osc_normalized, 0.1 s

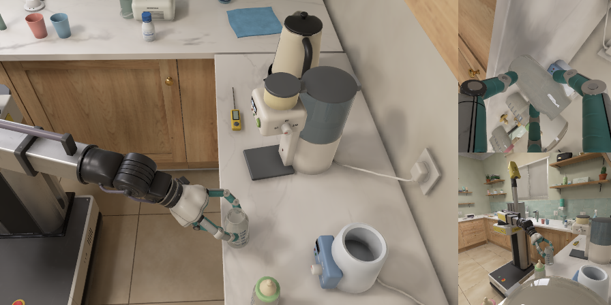R 281 810 83, 13 76 -63, 10 62 78, 61, tips 0 -37 147, 34 19 147, -34 19 147. Camera 713 772 859, -64 5 -77, 5 100 2

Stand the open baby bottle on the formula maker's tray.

[0.001, 0.001, 0.003, 0.008, 0.001, 0.000, 0.35, 0.000, 0.000, 0.000, 0.000, 0.000, 0.000, 0.000, 0.000, 0.000]
